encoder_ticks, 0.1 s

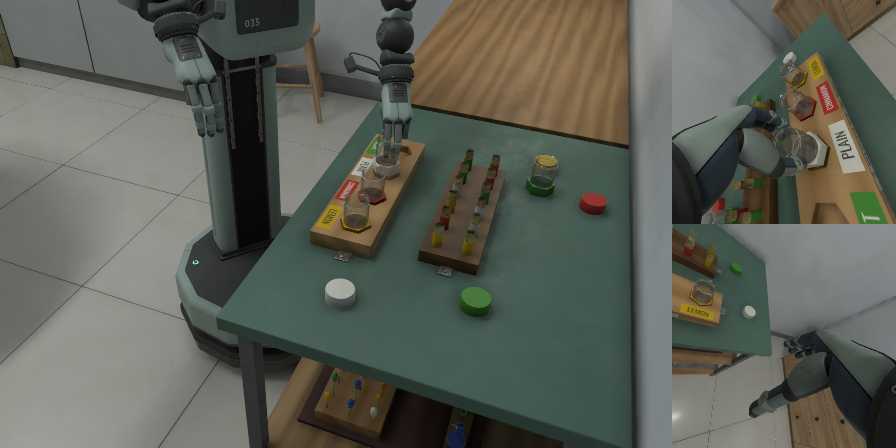R joints 152 51 46 117 62 -4 -29, 492 -265 231, 0 0 -100, 100 0 0, 81, tips 13 -10 103, 18 89 104, 3 90 105, -11 90 102. L joints 133 18 35 117 24 12 -25, 502 81 91, 0 0 -100, -91 41 0, 37, tips 13 -14 104, 20 -64 105, 4 -63 105, -9 -36 47. Torso joints 668. Base. Camera 1320 -500 667, -69 39 -61, 48 88 3
3778,2624,2571,3376,2750,2007,1717,81,13,-10,103,18,89,104,3,90,105,-11,90,102,3567,2257,2448,3374,2322,2179,1765,37,13,-14,104,20,-64,105,4,-63,105,-9,-36,47,668,0,0,2048

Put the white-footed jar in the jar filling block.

3778,2623,2571,3376,2750,2007,1718,81,13,-10,103,18,89,104,3,90,105,-11,90,102,3561,2265,2445,3372,2313,2179,1757,22,15,-36,99,19,-54,103,4,-53,102,-9,-36,47,668,0,0,2048
